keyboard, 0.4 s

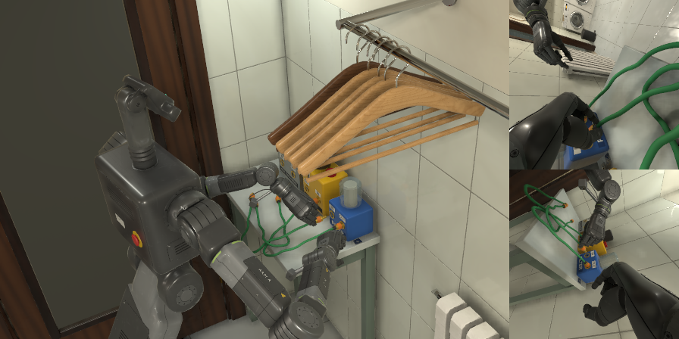R 119 1253 1359, 48 80 35, -15 -32 93, 19, tips 15 23 124, 15 71 125, 6 44 74, -10 40 66, -21 39 60. L 57 1298 1579, 52 82 24, -42 -1 91, 0, tips 16 -36 124, 17 -57 125, 6 -45 63, -10 -43 56, -22 -42 51. Base. Camera 2163, -6 56 83, 99 10 0

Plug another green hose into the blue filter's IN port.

L> d21 w12 k4 q2 j7
